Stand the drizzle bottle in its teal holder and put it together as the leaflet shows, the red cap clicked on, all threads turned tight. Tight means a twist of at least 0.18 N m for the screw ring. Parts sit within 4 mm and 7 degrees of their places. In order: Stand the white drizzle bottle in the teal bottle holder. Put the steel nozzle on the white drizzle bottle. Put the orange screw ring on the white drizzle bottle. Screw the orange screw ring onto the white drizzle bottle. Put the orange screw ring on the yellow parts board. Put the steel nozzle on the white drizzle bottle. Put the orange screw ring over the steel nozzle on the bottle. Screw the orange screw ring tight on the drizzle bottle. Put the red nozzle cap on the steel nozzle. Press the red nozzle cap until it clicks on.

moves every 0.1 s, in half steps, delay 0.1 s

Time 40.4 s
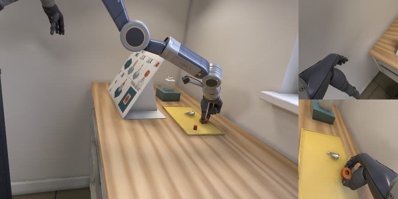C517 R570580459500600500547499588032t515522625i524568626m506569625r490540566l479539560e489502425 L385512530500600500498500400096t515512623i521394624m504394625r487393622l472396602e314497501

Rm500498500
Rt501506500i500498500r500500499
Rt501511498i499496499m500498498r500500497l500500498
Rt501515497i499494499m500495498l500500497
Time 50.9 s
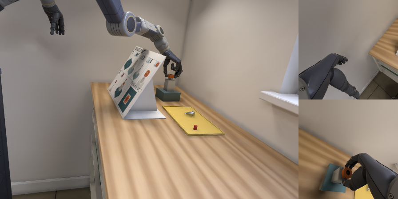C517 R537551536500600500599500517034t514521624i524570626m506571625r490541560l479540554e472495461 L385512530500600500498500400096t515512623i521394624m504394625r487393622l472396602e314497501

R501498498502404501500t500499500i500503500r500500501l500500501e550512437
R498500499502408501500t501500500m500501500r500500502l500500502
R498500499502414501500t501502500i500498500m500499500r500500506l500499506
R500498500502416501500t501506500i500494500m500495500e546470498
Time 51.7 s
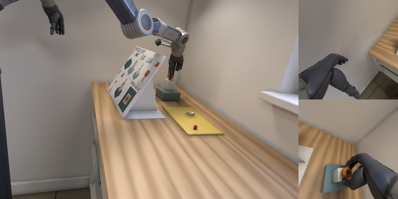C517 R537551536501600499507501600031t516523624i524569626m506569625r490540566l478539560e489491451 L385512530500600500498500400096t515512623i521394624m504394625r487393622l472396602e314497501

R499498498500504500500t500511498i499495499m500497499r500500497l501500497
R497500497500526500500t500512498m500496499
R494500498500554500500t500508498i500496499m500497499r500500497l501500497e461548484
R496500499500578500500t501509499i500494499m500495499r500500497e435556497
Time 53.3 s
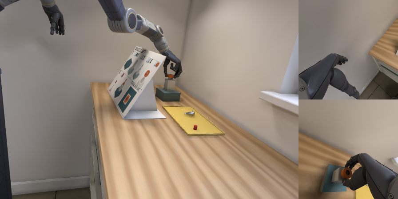C517 R537551536500600500600500505032t514522624i524569625m506570625r491540558l478540553e473492465 L385512530500600500498500400096t515512623i521394624m504394625r487393622l472396602e314497501

R501496496501406498500i500505500m500504500r500500503l501499502e542528426
R499498498500404500500t501498500m500503500r500500504l500499504e551508441
R498502499501410502500i499502500r500499503
R500500500502416501500t501504500i499497500m500498500r499500505l500500505
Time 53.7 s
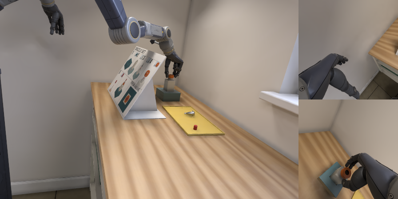C517 R537550535500600499573500568041t514518624i524574625m506574625r491540561l479539555e479500450 L385512530500600500498500400096t515512623i521394624m504394625r487393622l472396602e314497501

R499498498502416501500t500506500i500495500m500495500e546468500
R499498498500416500500i500495500
R501496496502426501500t500504500i500495500m500495500
R499494498502452501500t500500499i500499500m499500500
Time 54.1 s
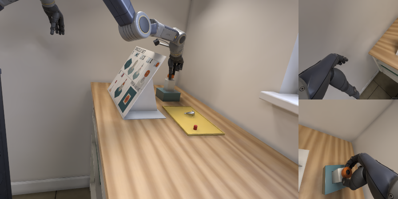C517 R537551536501600499518501598033t515523624i524570625m506571625r490540566l478539560e488494449 L385512530500600500498500400096t515512623i521394624m504394625r487393622l472396602e314497501

R498496499502478501500t500505499i500497499m500499499r500500499l501500499
R496496499500492500500t500510498i499495499m500497499r500500497l501500497
R497496497t500513498i499494499m500495499
Rr500500497l501500497
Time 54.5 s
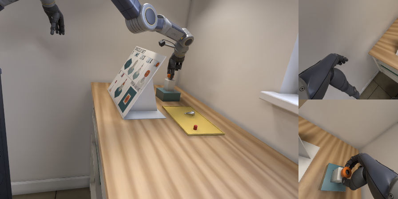C517 R537551536500600500494500600030t515524624i524570626m506568625r490540564l479539558e491487453 L385512530500600500498500400096t515512623i521394624m504394625r487393622l472396602e314497501

Rt500512497i499491498m500495498r500500497
R499498498500504500500l500500498
R499500498500516500500r500500497l500500498
R497502497500534500500m500495499l500500498
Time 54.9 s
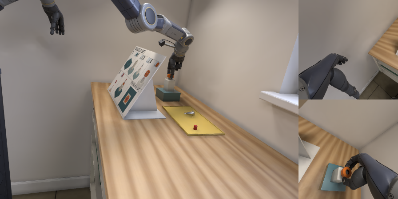C517 R537551536500600500496500600029t515525624i524570626m506568624r490540561l479540556e491488453 L385512530500600500498500400096t515512623i521394624m504394625r487393622l472396602e314497501

R496500499500560500500i499492498m500496499r500501497l500501498e455552484
R497500497500582500500l500501498e430556500
R499500498500588500500t503513498m500495499l500501498e433540511
R499500498500586500500r500501499
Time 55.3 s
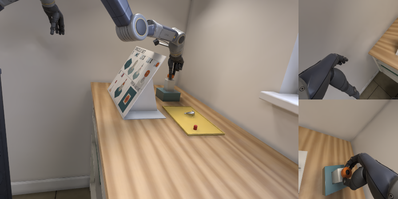C517 R537551536500600500537500593029t513525624i524569625m506568625r490540558l478540553e482498450 L385512530500600500498500400096t515512623i521394624m504394625r487393622l472396602e314497501

R499500498500584500500t504513497l500501499
R501500498498586499500
R500500500498590499500r500501499
R498500499500592500500
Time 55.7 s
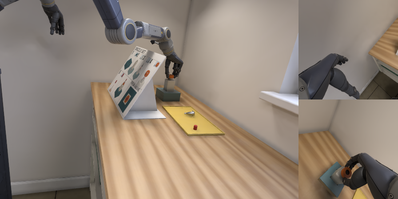C517 R537551536499600500590501544029t514524624i524569625m507567625r490541557l478542551e473498457 L385512530500600500498500400096t515512623i521394624m504394625r487393622l472396602e314497501

R499500498499584498500t502509498i499496499m500497499
R499498498499554498500t500502500i500499500m500499500
R499496498498514499500t500499500i500501500m500501500r500499501
R499498496499464502500t500498500i500502500m500503500
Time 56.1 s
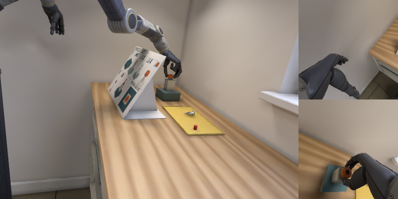C517 R537551536500600501600500496030t514524624i524569625m507567625r490542556l478542551e473490466 L385512530500600500498500400096t515512623i521394624m504394625r487393622l472396602e314497501

R499498496500426500500t501497500i500504500m500504500
R502498494500412500500t500495500i500505500m500506500r500500501l500499501e515544434
R501496496500410500500t501496500r500500503l501498503e540522436
R499500498500412500500t501498500m500503500r500499503l500499502
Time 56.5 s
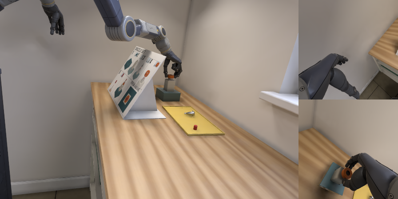C517 R537551536500600500592500540038t514520624i524573626m507572625r490541557l478541552e474499456 L385512530500600500498500400096t515512623i521394624m504394625r487393622l472396602e314497501

R499502498500414500500r500499506l501499505e535496470
R500498500502416501500t500504500i500497500m500498500r500500507l501499506
R501498498502418501500t500506500i500495500m500495500
R499498498499418502500i500495500
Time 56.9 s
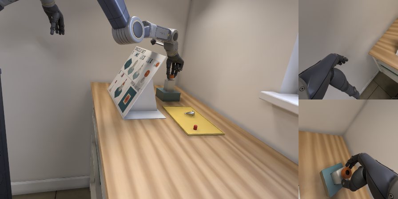C517 R537551536500600499548500588041t515519624i524574625m507574625r491540564l479539557e482499448 L385512530500600500498500400096t515512623i521394624m504394625r487393622l472396602e314497501

R499498498499426502500t500504500i500495500m500495500
R501496498502452501500t500501500i500496500m500496500
Rt500504499i500498499m500499499r500500499
R497498497500508500500t500509498i499496499m500499499r500500497l500500498
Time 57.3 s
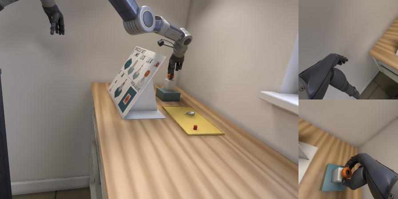C517 R538551536500600500499500600031t515523625i524569626m507568625r490540566l479539560e490489453 L385512530500600500498500400096t515512623i521394624m504394625r487393622l472396602e314497501

R497500497500532500500t500514497i499495499m499497499
R497500497500560500500t501512498i499494499r500500497l501500497e457550483
R497500497500580500500i499492498m500494498r500500497e432552499
R499500498501586498500t502511497m500494498l501501497e428538514
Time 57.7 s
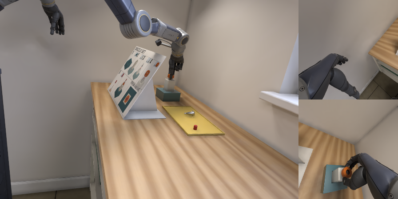C517 R537551536500600500522500598029t514525624i524570626m506569625r491540563l479539557e485495450 L385512530500600500498500400096t515512623i521394624m504394625r487393622l472396602e314497501

R498500499501586498500r499500497
R498500499500586500500t502512497m500495499l500500498
R501500498500586500500r500500497l500500498
R501500498498588499500
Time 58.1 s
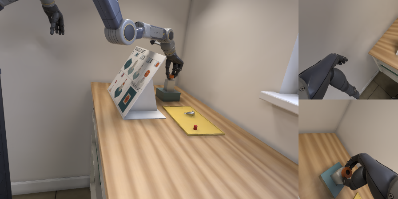C517 R537551536499600501577500564029t514525624i524569625m506568625r490540560l479540554e473501453 L385512530500600500498500400096t515512623i521394624m504394625r487393622l472396602e314497501

R498500499498592499500t503512498r500501498l500501498
R498498499498584499500t502508498i499495499m500497499l500500499
R499496498499554498500t500502500i500499500m500499500r500500501l500500501
R501496498499514498500t500499500i500501500m500501500
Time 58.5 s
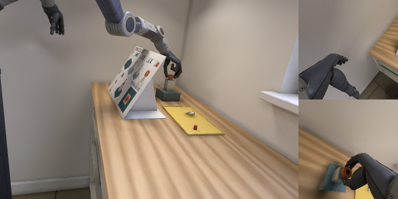C517 R537551536499600501600501503029t514524624i524569625m506568625r490541557l479540552e472492465 L385512530500600500498500400096t515512623i521394624m504394625r487393622l472396602e314497501

R499496498500462500500t500498500i500503500m500503500
R499498496500426500500t500497500i500504500m500504500
R502498492500410500500t500497500i500504500m500504500e519548428
R501496496500404500500e548526428
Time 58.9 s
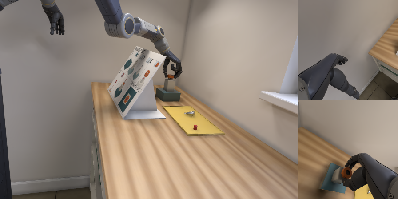C517 R537551536500600500597500524035t514522624i524572625m507571625r490540559l479540553e471497461 L385512530500600500498500400096t515512623i521394624m504394625r487393622l472396602e314497501

R499500498500406500500m500502500e552506443
R498500499502412501500i500501500r500500502l500500502
R498498499502416501500t501505500i500496500m500496500r500500507l500499506
R499498498500416500500i500495500
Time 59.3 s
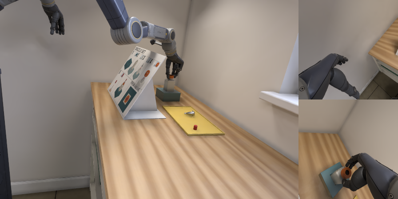C517 R537551536500600500559500581040t514520624i524575625m507574625r490540559l479540554e480500448 L385512530500600500498500400096t515512623i521394624m504394625r487393622l472396602e314497501

R501498496499416502500i500495500m500496500
R501498498501432502500t501504500i500495500m500496500
R499496498502458501500i500499500m500499500
R497498497500486500500t500508498i499497499m500497499r500500498l501500498
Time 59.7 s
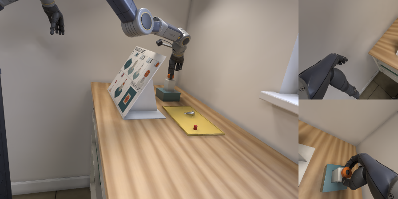C517 R537551536500600500504500600031t516523624i524570626m506570625r490540566l478539559e489490452 L385512530500600500498500400096t515512623i521394624m504394625r487393622l472396602e314497501

R499500498500512500500t500513497i499495498m500496498r500500497
R497500497500538500500t499512497l501500497
R496500499500566500500t500512497i500493499m500494498r500500497e450554485
R496500499500584500500l501500498e429552504
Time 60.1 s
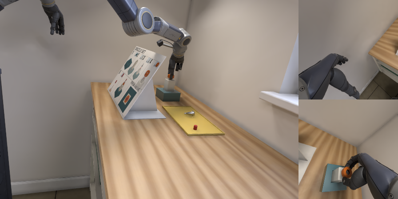C517 R537551536500600500511500599029t514525624i524569625m507570625r491540563l479539557e488492451 L385512530500600500498500400096t515512623i521394624m504394625r487393622l472396602e314497501

R499500498500588500500i499494499r499500497l500500498e431534517
R499500498500584500500r499500497l500500498
R499500498498584499500
R501500498498586499500t503512498r500501497l500501498
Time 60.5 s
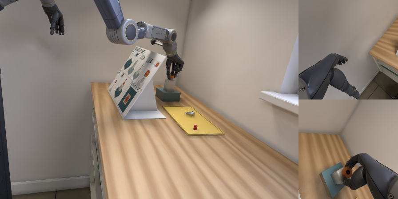C517 R537551536499600500568500574029t513525624i524569625m507570625r490540560l479539554e474501452 L385512530500600500498500400096t515512623i521394624m504394625r487393622l472396602e314497501

R501500498498590499500
R500500500500592500500
R498498499501578498500t501507498i499497499m500497499
R499496498499548498500t500501500i500499500m500499500r500500501l500500501
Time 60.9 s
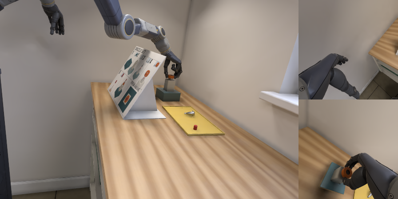C517 R537551536499600500600501508029t514525624i524568625m507569625r490541557l479540552e472492466 L385512530500600500498500400096t515512623i521394624m504394625r487393622l472396602e314497501

R501496498500504500500t500499500i500501500m500501500
R501496498500454500500t500498500i500503500m500503500
R500498494500422500500t500497500i500504500m500504500e500558436
R500498492502408501500t500496500i500504500m500504500e524546426
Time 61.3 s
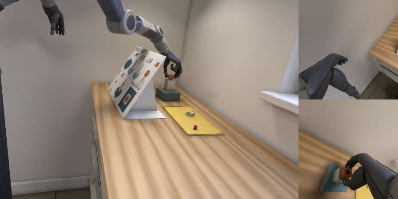C517 R537551536500600500599500511033t513523624i524570625m507571625r490541558l478540553e472494464 L385512530500600500498500400096t515512623i521394624m504394625r487393622l472396602e314497501

R501498498502404501500t500497500i500503500m500502500e547522430
R500498500502406501500t501498500i500502500r500499502l500500501
R500498500502412501500r500500502l500500502
R498498499502416501500t502506500i500495500m500495500r500500507l501499506e542476488
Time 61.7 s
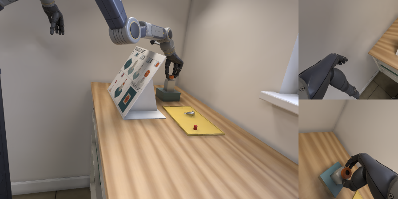C517 R537551536500600499569501573040t513519624i524574625m507575625r490541559l478540553e479500450 L385512530500600500498500400096t515512623i521394624m504394625r487393622l472396602e314497501

R499498498500418500500t501505500
R501498496500418500500t501505500i500495500m500495500
R501494498502436501500t500501500i500496500m500496500
R501494498504464501500t500504499i499498499m499499499
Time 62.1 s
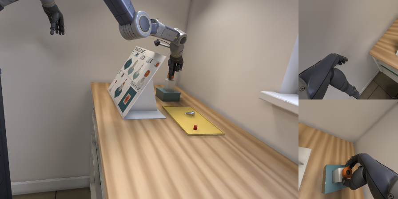C517 R537552536500600499512501599032t515523624i524570625m507570625r490540566l479539559e488493451 L385512530500600500498500400096t515512623i521394624m504394625r487393622l472396602e314497501

R498496499502484501500t500509498i499496499m499498499r500500497l500500498
Rt500513497i499495499m500497499
R497496497m500496499r500500497l501500497
Ri499492499m500495499r500500497
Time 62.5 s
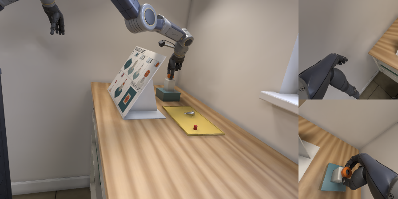C517 R537551536500600500495500600029t516525624i524570625m506569625r490541563l479539558e491488453 L385512530500600500498500400096t515512623i521394624m504394625r487393622l472396602e314497501

Ri499492498m500494498l501501498
R499500498500508500500r500500497l500500498
R499502498500522500500l500500498
R497502497500544500500t500512498r500501497l500500498
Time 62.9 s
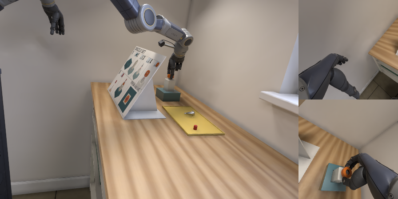C517 R537551536500600500500500600029t515525624i524569625m506568625r490540560l479540555e489490452 L385512530500600500498500400096t515512623i521394624m504394625r487393622l472396602e314497501

R496498499500570500500e445554490
R497498497500584500500m500496499r500501498l500501498e425550509
R499500498500588500500
R500500500500586500500r499501498
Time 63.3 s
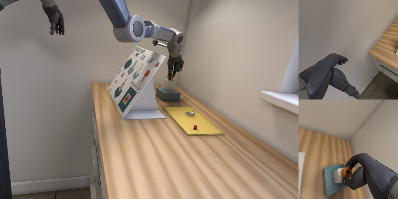C517 R537551536500600500544500590029t514525624i524569625m506568625r490541558l479540553e479499451 L385512530500600500498500400096t515512623i521394624m504394625r487393622l472396602e314497501

R500500500500584500500
R501500498498586499500i499494499r499501499l500501499
R499500498498590499500
R498500499500592500500t503512497
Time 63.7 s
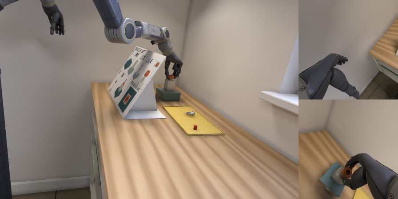C517 R537552536499600500589501545029t513525624i524569625m506568625r490542556l478541551e473499456 L385512530500600500498500400096t515512623i521394624m504394625r487393622l472396602e314497501

R499498498501574498500t501506499i500497499m500498499
R499496498499542498500t500499500i500501500m500501500l500499500
R499496498498494499500t500498500i500502500m500502500
R499496496499444502500t500497500i500503500m500503500
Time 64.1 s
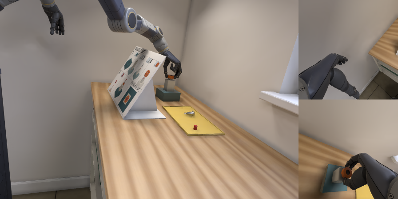C517 R537552536500600500600500494030t513524624i524569625m506569625r489542556l478541551e473489467 L385512530500600500498500400096t515512623i521394624m504394625r487393622l472396602e314497501

R502498492500416500500t500497500i500504500m500504500e506558431
R501496496501404498500t501496500i500504500m500504500r500498502l501500501e532538426
R498498499502402501500r500499504l501499505e551516433
R498500499501408502500m500502500l501499504
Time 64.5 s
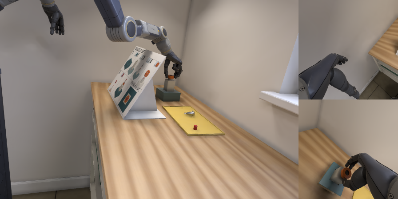C517 R537551536501600499588500548038t513520624i524574625m506573625r489542556l478541551e475499454 L385512530501600500498500400096t515512623i521394624m504394625r487393622l472396602e314497501

R501500498502414501500t501499500r500499506
R500498500502416501500t501506500i500495500m500496500r501499507l501499505e543472493
R499498498500416500500t501506500
R501498496500420500500i500495500m500496500
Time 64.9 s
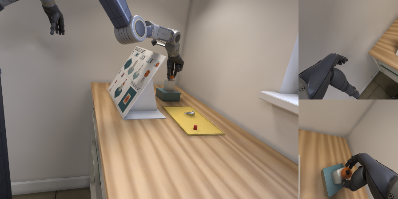C517 R537552536500600500539500592039t515520624i524574625m506574625r490540564l478539557e484497447 L385512530500600500498500400096t515512623i521394624m504394625r487393622l472396602e314497501

R499496498502444501500t500504500i500495500m500496500
R498494499502474501500t500499500i500499500m500496500
R499498498500502500500t500503499i499498499m500499500r500500499
R497500497500524500500t500508498i499497499m500499499r499500498l500501498
